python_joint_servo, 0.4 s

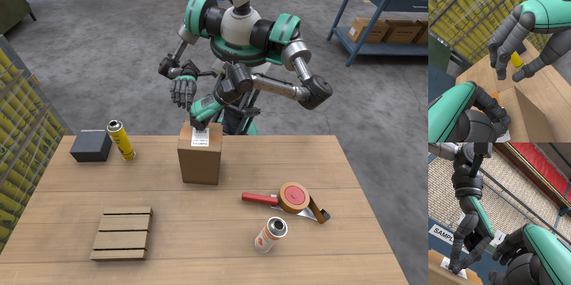R joints 42 22 -45 123 -18 -41 53, 558 53 285, 77 44 -46, 43 17 88, 14, tips 15 32 124, 21 61 125, 4 62 125, -12 62 121, -28 64 109. L joints 88 43 -57 92 86 -77 -8, 582 124 248, 1 -1 -100, -61 79 -1, 0, tips 15 -43 123, 23 -50 125, 6 -49 125, -10 -43 56, -22 -42 51. Torso joints 194. Base. Camera 997 393 784, -55 -29 -78, -50 86 3
right.servo_j([0.735, 0.384, -0.784, 2.139, -0.321, -0.724, 0.922])
right.gripper.move(0.014)
right.move_thumb(0.015, 0.032, 0.124)
right.move_index(0.021, 0.061, 0.125)
right.move_middle(0.004, 0.062, 0.125)
right.move_ring(-0.012, 0.062, 0.121)
right.move_little(-0.028, 0.064, 0.109)
left.servo_j([1.532, 0.755, -0.989, 1.599, 1.498, -1.346, -0.144])
left.gripper.move(0.000)
left.move_thumb(0.015, -0.043, 0.123)
left.move_index(0.023, -0.050, 0.125)
left.move_middle(0.006, -0.049, 0.125)
left.move_ring(-0.010, -0.043, 0.056)
left.move_little(-0.022, -0.042, 0.051)
torso.move(0.194)
base.move(0.000, 0.000, 0.000)

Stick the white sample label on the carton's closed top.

right.servo_j([0.761, 0.427, -0.756, 2.156, -0.255, -0.726, 0.914])
right.gripper.move(0.028)
right.move_thumb(0.015, 0.023, 0.124)
right.move_index(0.021, 0.070, 0.125)
right.move_middle(0.004, 0.071, 0.125)
right.move_ring(-0.012, 0.071, 0.121)
right.move_little(-0.028, 0.074, 0.109)
left.servo_j([1.545, 0.752, -0.984, 1.593, 1.502, -1.362, -0.144])
left.move_thumb(0.016, -0.054, 0.118)
left.move_index(0.022, -0.044, 0.122)
left.move_middle(0.006, -0.044, 0.122)
left.move_ring(-0.010, -0.042, 0.058)
left.move_little(-0.021, -0.041, 0.053)
